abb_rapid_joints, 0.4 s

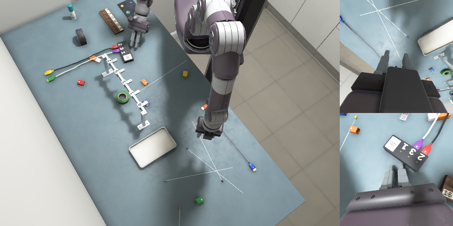R joints -14 35 81 69 130 43 -5, 339 0 24, 24 60 -76, 92 -38 -1, 14. L joints 95 27 33 101 3 19 -19, 34 533 159, 2 -1 -100, 98 -19 2, 39. Torso joints 865. Base. Camera 239 924 1292, -5 -39 -92, -100 2 5
T_ROB_R: MoveAbsJ [-13.6,35.2,80.8,68.7,129.9,43.2,-4.9], vmax, fine, tool0;
T_ROB_R: g_MoveTo 14.5;
T_ROB_L: MoveAbsJ [95.1,27.1,33.0,101.5,2.8,19.0,-18.8], vmax, fine, tool0;
T_ROB_L: g_MoveTo 38.6;
Set_torso [864.8];
Set_base [0.0,0.0,0.0];

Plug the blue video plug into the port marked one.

T_ROB_R: MoveAbsJ [-13.7,35.1,80.9,68.7,130.0,43.2,-5.0], vmax, fine, tool0;
T_ROB_L: MoveAbsJ [111.7,37.4,28.8,89.0,0.9,24.9,-15.1], vmax, fine, tool0;
T_ROB_L: g_MoveTo 41.6;
Set_base [-0.2,0.1,0.0];
